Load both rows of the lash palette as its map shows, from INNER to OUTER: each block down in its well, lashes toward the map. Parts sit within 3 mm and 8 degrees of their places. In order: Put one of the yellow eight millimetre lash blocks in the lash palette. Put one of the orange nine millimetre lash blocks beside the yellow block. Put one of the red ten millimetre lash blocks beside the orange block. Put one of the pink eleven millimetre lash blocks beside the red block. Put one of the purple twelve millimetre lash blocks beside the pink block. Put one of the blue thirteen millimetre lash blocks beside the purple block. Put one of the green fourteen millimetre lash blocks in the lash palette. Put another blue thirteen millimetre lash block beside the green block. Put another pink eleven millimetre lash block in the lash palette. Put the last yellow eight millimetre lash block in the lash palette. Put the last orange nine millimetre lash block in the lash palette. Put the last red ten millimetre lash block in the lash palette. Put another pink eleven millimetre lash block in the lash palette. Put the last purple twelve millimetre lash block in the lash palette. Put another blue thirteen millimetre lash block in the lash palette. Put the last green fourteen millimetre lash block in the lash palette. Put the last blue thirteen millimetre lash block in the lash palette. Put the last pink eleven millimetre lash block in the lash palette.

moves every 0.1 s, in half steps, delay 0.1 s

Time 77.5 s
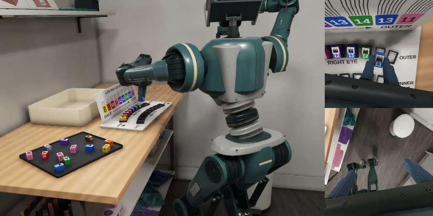C516 R583544667501600500588499548110e645488625 L462605656486599509556501583019e456556577

hold
hold
hold
L499512498
L497524495500498500500
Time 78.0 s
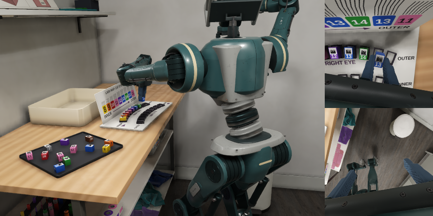C516 R583544667501600500588499548110e645488625 L462605657486599509555500583019e457556578

L497528497
L498524500
L502520500
L502518500
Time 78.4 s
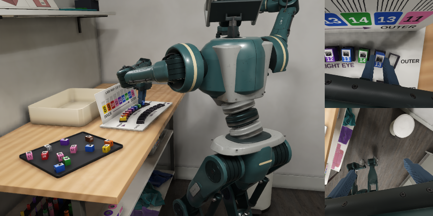C516 R583544667501600500588499548110e645488625 L461611657486599509555500584019e457558578

L500514500
L498510500
hold
hold
hold
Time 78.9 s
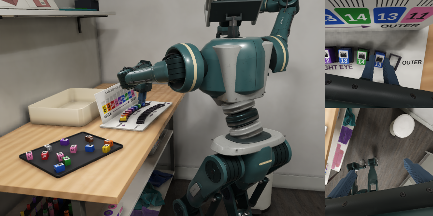C516 R583544667501600500588499548110e645488625 L462613657486599509555500584019e457560578

L500500500
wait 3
L500500500500500500510
L500500500500500500506
hold
hold
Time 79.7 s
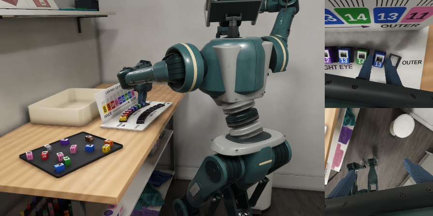C516 R583544667501600500588499548110e645488625 L462613657486599509555500584029e457560578

hold
L500496500
L498486500
L499468498
L497456487
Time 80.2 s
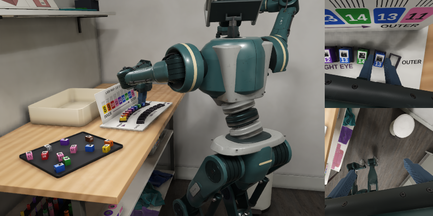C516 R583544667501600500588499548110e645488625 L462612657486599509555500584025e457559578

L492456465
L481466438500500500506
L470480407
L462492382
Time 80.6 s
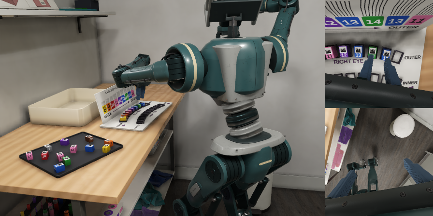C516 R583544667501600500588499548110e645488625 L460603650485598509555500584027e451557572

L457500369e438498377
L453502366
L451502365500504500500
L448502369500508500500
